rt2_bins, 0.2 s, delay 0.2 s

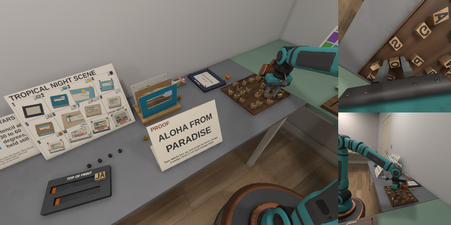R 489 -389 27, 0 0 -100, 64 77 0, 33. Base. Camera 253 432 632, 57 -37 -73, -59 -80 -6

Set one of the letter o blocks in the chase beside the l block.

0 129 130 135 128 128 128 255 128 128 128
